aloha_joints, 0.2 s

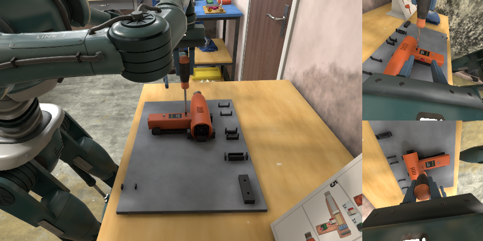R joints 90 2 -81 84 -91 99 -9, 423 71 221, 0 0 -100, -100 -1 0, 28. L joints 24 69 -42 112 -54 49 -76, 388 169 132, 11 -89 -45, -99 -11 -1, 44. Torso joints 402. Base. Camera 419 -579 497, -2 82 -57, 100 -1 -4
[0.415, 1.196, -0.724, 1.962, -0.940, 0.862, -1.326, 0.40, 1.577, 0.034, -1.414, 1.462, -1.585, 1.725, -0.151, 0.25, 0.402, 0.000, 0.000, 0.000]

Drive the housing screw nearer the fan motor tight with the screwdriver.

[0.415, 1.195, -0.725, 1.961, -0.940, 0.863, -1.325, 0.40, 1.571, 0.033, -1.418, 1.457, -1.584, 1.722, 0.255, 0.17, 0.402, 0.000, 0.000, 0.000]
